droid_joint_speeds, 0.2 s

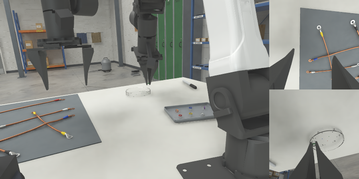R joints 6 17 100 42 94 8, 449 -263 906, 36 -2 -93, 5 100 -1, 7. L joints 52 34 62 84 89 57, 270 -35 964, -2 -1 -100, -8 100 -1, 75. Camera -141 -97 1042, 95 -19 -26, -21 -98 -6

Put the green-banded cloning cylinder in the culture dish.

[0.17, 0.65, -0.79, 0.14, -0.09, -0.29, 0.93, 0.00, 0.00, 0.00, 0.00, 0.00, 0.00, 0.00]
